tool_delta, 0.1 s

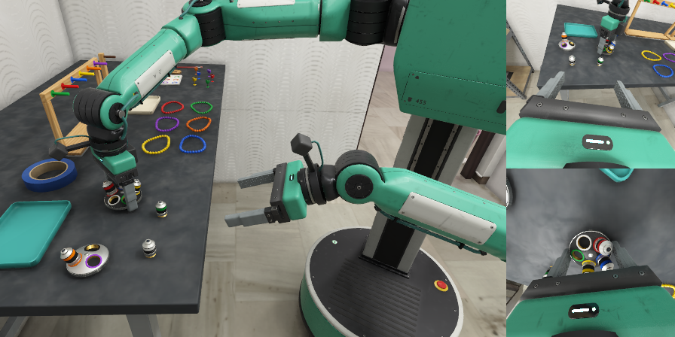R -276 453 547, 0 100 0, -70 0 71, 79. L -9 364 437, -90 40 15, 16 0 99, 98. Camera 471, 2 56 83, 100 -4 0

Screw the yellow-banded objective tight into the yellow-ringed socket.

R500500502500500500491 L500500500500500500500
